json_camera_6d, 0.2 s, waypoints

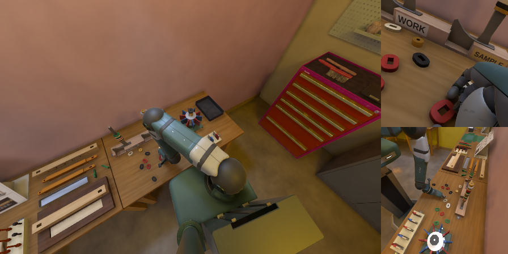R -225 235 1010, -31 63 72, -46 -76 46, 30, tips 16 16 107, 16 78 107, 6 44 74. Base. Camera 978, 0 -54 -84
{"arm": {"position": [-0.225, 0.235, 1.010], "rotation": [-0.833, 0.189, -0.521, -0.461, -0.757, 0.463], "gripper": 0.030, "thumb": [0.016, 0.016, 0.107], "index": [0.016, 0.078, 0.107], "middle": [0.006, 0.044, 0.074]}, "base": [0.000, 0.000, 0.000]}

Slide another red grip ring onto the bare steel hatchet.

{"arm": {"position": [-0.223, 0.234, 1.011], "rotation": [-0.675, 0.583, -0.452, -0.735, -0.579, 0.352], "gripper": 0.028, "thumb": [0.016, 0.019, 0.106], "index": [0.016, 0.075, 0.107], "middle": [0.006, 0.044, 0.075]}, "base": [0.000, 0.000, 0.000]}
